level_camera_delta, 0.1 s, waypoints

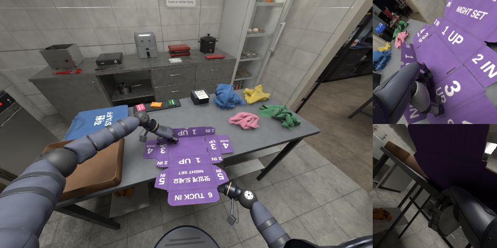R 56 626 250, -59 72 37, -61 -70 38, 3, tips 18 34 105, 18 59 107, 6 44 74, -10 40 66, -21 39 59. L -107 580 433, 0 100 2, -100 0 -7, 30, tips 16 -15 107, 16 -76 107, 6 -44 74, -10 -40 66, -21 -39 60. Base. Camera 1419, 0 69 72, 100 0 0

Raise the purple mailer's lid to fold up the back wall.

R494474517494506491497t501504499i501496499m500500499r500500499l500500499 L495529498497501501503t498502501i499498504m500500499l500500500 B500500500
